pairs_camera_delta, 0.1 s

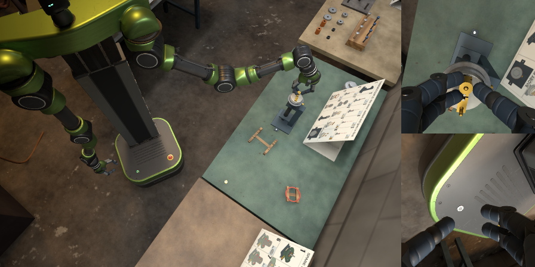R -613 236 1698, 49 10 87, 21 -98 -1, 29, tips 0 -24 145, 12 23 147, -12 23 146. L 496 -209 1192, 2 41 91, 94 31 -16, 10, tips 0 14 145, 12 -13 147, -12 -13 146. Base. Camera 2042, -2 -40 -92

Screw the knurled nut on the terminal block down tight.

R: position x=+0 y=+0 z=+0 grip=-1 index index_x=+0 index_y=+0 index_z=+0 middle middle_x=+0 middle_y=+0 middle_z=+0 | L: position x=+0 y=+0 z=+0 rotation rx=+0.1 ry=-0.6 rz=-1.5 grip=-8 thumb thumb_x=+0 thumb_y=-5 thumb_z=+0 index index_x=+0 index_y=+6 index_z=+0 middle middle_x=+0 middle_y=+4 middle_z=+0 | base forward=+0 left=+0 turn_left=+0.0
